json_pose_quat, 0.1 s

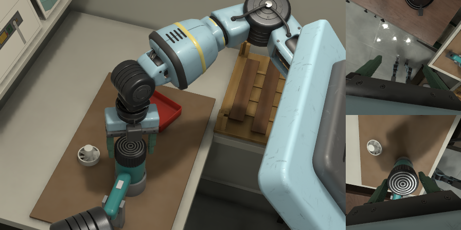R 518 -361 143, 1 1 -100, -97 -23 -1, 79. L 540 92 296, 0 0 -100, 0 -100 0, 110. Base. Camera 454 472 1151, -2 -69 -73, -100 -4 7
{"right": {"position": [0.518, -0.361, 0.143], "rotation": [0.005, -0.784, 0.621, 0.000], "gripper": 0.079}, "left": {"position": [0.540, 0.092, 0.296], "rotation": [0.000, 1.000, 0.000, 0.000], "gripper": 0.110}, "base": [0.000, 0.000, 0.000]}

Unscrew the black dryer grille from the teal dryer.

{"right": {"position": [0.519, -0.361, 0.144], "rotation": [0.002, -0.627, 0.779, 0.000]}}
